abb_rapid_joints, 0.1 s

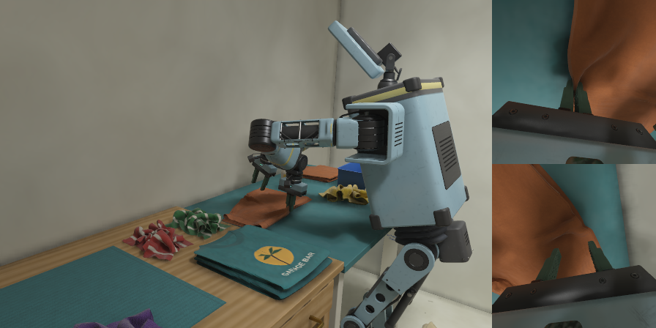R joints 94 -1 -90 60 -121 75 -15, 600 41 882, 34 -1 -94, 93 -16 33, 53. L joints 105 21 -117 107 71 -64 4, 410 71 822, 10 0 -99, 99 1 10, 5. Torso joints 466. Base. Camera -386 1381 1381, 60 -76 -24, -78 -62 2
T_ROB_R: MoveAbsJ [93.9,-1.4,-89.6,60.3,-121.5,75.0,-14.8], vmax, fine, tool0;
T_ROB_R: g_MoveTo 53.0;
T_ROB_L: MoveAbsJ [104.9,20.5,-117.3,107.0,70.6,-64.4,3.7], vmax, fine, tool0;
T_ROB_L: g_MoveTo 4.7;
Set_torso [466.2];
Set_base [0.0,0.0,0.0];

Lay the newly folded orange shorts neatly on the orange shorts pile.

T_ROB_R: MoveAbsJ [93.6,-2.3,-88.7,58.5,-118.6,76.1,-18.1], vmax, fine, tool0;
T_ROB_R: g_MoveTo 53.4;
T_ROB_L: MoveAbsJ [104.7,20.7,-117.4,109.0,69.7,-64.9,5.6], vmax, fine, tool0;
T_ROB_L: g_MoveTo 4.2;
Set_base [-0.2,0.0,0.0];
